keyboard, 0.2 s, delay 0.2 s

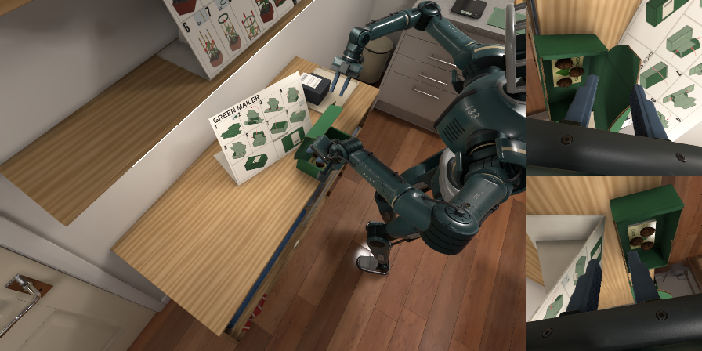R 298 810 917, -28 86 -42, 82 -1 -57, 31. L 174 798 588, -28 80 53, -70 -55 46, 37. Base. Camera 1863, 0 85 53, 100 0 0

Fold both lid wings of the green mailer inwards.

L> a20 r1 w4 k2 e1 l9 x6
